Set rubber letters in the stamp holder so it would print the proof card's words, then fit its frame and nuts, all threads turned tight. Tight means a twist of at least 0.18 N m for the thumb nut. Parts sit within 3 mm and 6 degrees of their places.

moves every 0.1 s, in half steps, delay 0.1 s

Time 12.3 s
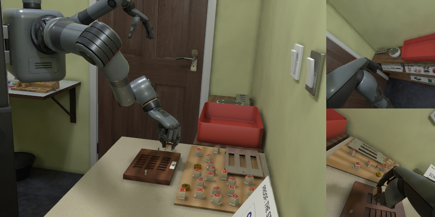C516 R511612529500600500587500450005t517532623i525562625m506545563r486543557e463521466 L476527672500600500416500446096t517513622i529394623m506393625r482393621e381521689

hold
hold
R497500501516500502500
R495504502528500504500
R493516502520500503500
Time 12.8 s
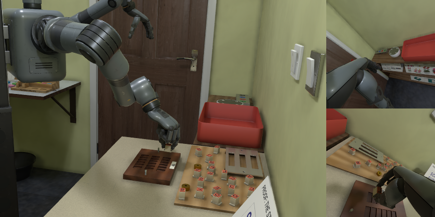C516 R511612530499600508587505451005t517532623i525562625m506545563r486543557e462514465 L476527672500600500416500446096t517513622i529394623m506393625r482393621e381521689

R497524501
R501528498502500501500
R503524499
R500518500
R498510499
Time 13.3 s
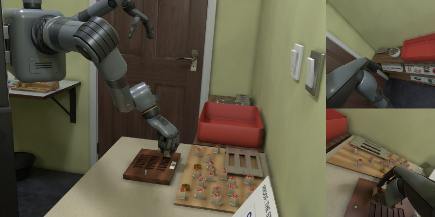C516 R510618530498599514587509451005t517532623i525562625m506545563r486543557e461520465 L476527672500600500416500446096t517513622i529394623m506393625r482393621e381521689

R501504498
R503502497496500499500
R502502501485500495500
R498504506477500492500
R497506508481500493500
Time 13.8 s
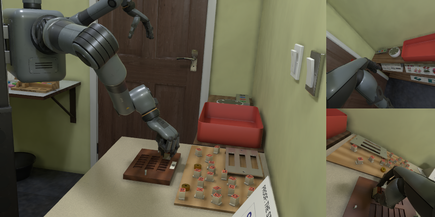C516 R510620530501600507587503451005t517532623i525562625m506545563r486543557e462527465 L476527672500600500416500446096t517513622i529394623m506393625r482393621e381521689

R496506505489500496500t502515496i499485494
R497502503
hold
hold
Rt503511497i499489496
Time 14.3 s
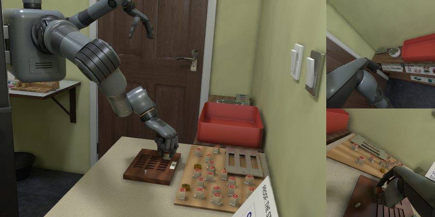C516 R510620530503600500587497451005t516532623i525562624m506545563r486543557e462532466 L476527672500600500416500446096t517513622i529394623m506393625r482393621e381521689

Rt501504499i500496499
Rt500499500i500501500
Rt500498500i500501500
Rt500498500i500501500
Rt500498500i500502500
